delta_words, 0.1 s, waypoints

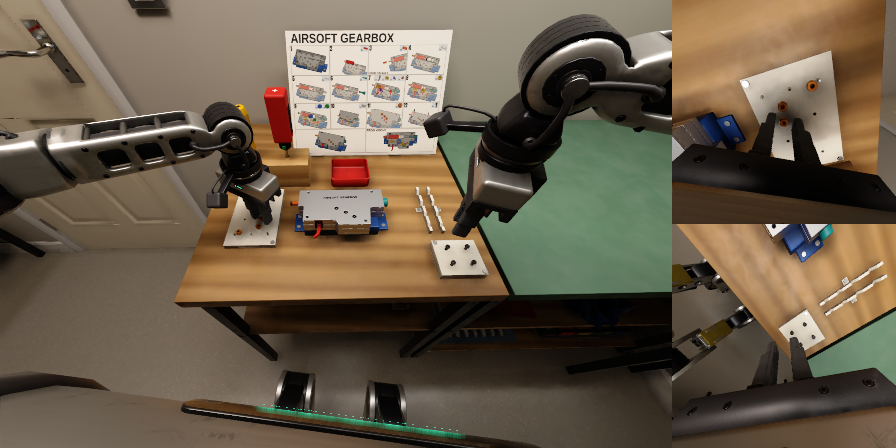R 193 286 227, 0 100 0, 37 0 93, 18. L -166 408 343, 0 100 0, -88 0 48, 24. Base. Head 6 52. Camera 437, 0 79 62, 100 0 0

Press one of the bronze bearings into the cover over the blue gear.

R tipaway 0 L right 0 ccw 1 close 24 B500500500 E497500
